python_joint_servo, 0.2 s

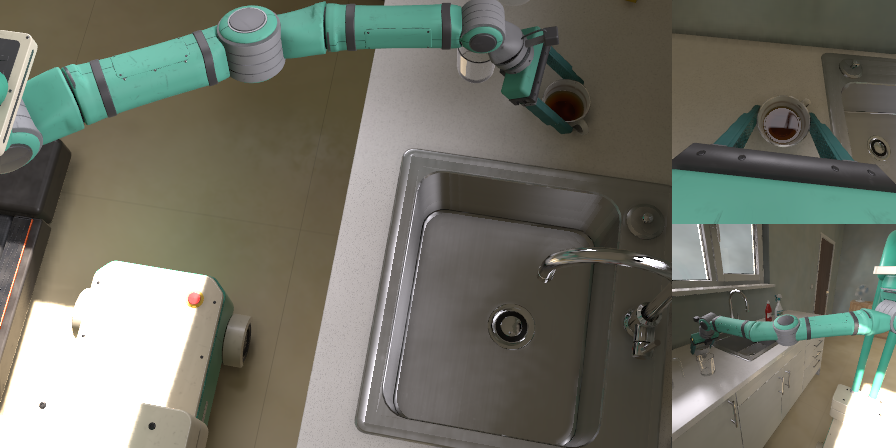R joints 51 80 72 32 99 51 19, 379 -911 958, -7 -65 -76, -99 10 0, 87. Camera -446 -751 2585, 31 13 -94, 19 -98 -7
arm.servo_j([0.889, 1.391, 1.253, 0.560, 1.721, 0.898, 0.329])
arm.gripper.move(0.087)

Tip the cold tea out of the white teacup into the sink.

arm.servo_j([0.877, 1.400, 1.256, 0.588, 1.722, 0.912, 0.316])
arm.gripper.move(0.077)
